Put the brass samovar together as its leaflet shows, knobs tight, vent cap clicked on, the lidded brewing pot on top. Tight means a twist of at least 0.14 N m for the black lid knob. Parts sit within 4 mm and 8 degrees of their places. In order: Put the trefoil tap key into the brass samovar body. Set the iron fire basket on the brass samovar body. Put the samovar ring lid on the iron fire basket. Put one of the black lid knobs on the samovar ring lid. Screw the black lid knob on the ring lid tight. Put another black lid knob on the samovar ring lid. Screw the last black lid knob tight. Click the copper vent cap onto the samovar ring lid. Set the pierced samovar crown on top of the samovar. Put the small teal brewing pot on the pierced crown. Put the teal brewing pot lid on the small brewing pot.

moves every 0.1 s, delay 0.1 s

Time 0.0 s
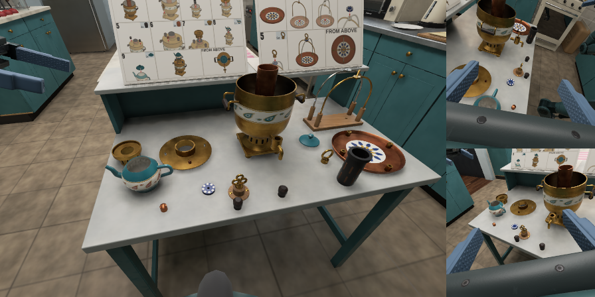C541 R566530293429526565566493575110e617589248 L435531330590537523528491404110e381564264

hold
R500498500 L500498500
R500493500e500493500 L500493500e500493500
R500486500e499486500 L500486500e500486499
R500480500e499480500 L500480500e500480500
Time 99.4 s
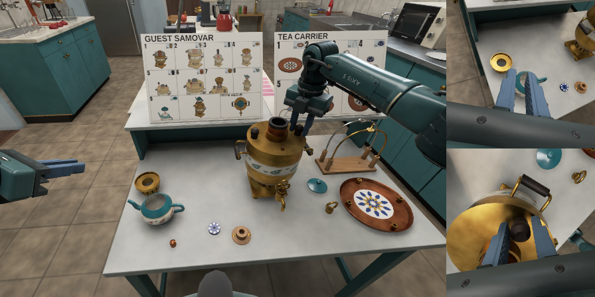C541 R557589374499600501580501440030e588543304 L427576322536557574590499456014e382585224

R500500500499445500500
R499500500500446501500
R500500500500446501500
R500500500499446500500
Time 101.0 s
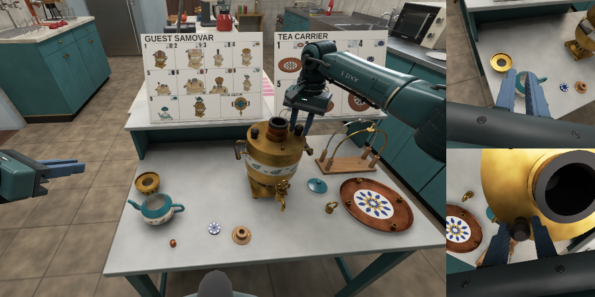C541 R557589374500600499412501547030e586541305 L427576322536557574590499456014e382585224

R500500500499448500500
R500500500500468500500
R500500500500489500500
hold
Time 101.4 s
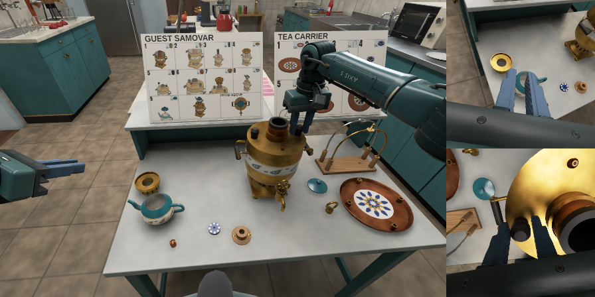C541 R557589374501600499402501481030e586541305 L427576322536557574590499456014e382585224

R500500500500500500489
hold
hold
hold
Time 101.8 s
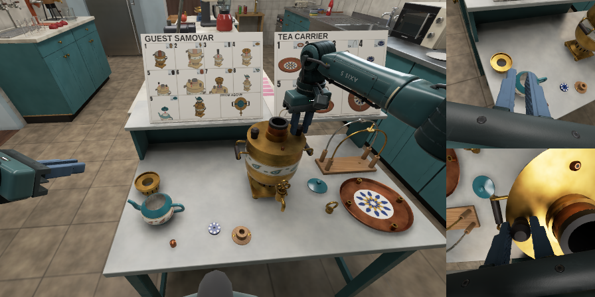C541 R557589374501600499402501480024e586541305 L427576322536557574590499456014e382585224

hold
R500500500500500500493
R500500500500500500504
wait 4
R500500500500523500500
R500500500500546500500
R500500500501554500500
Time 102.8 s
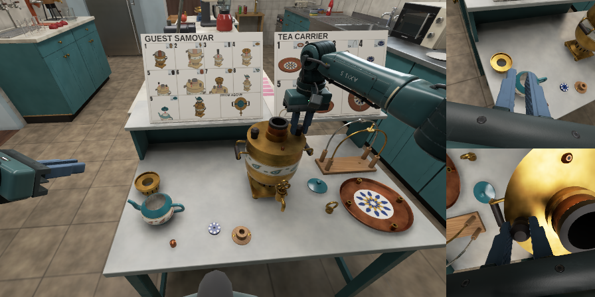C541 R557589374501600499400501503024e586541305 L427576322536557574590499456014e382585224

R500500500501555500500
R500500500500555500500
R500500500500555499500
R500500500501555499500
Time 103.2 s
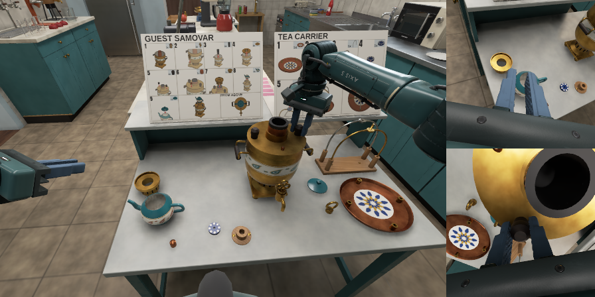C541 R557589374499600498434501575024e586541305 L427576322536557574590499456014e382585224

R500500500501555499500
R500500500500556500500
R500500500500555500500
R500500500501554499500
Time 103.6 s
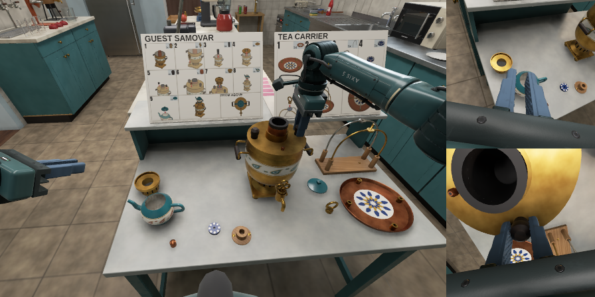C541 R557589374498600499510501599024e586542305 L427576322536557574590499456014e382585224

R500500500501555499500
R500500500500555500500
R500500500500555500500
R500500500501555499500
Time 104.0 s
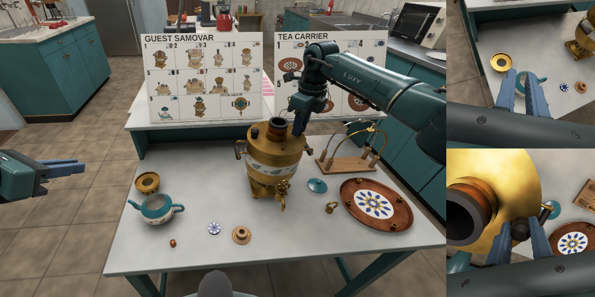C541 R557589374498600500580502560024e587542304 L427576322536557574590499456014e382585224

R500500500501555499500
R500500500500556499500
R500500500500555499500e499505499
R500500500501555499500
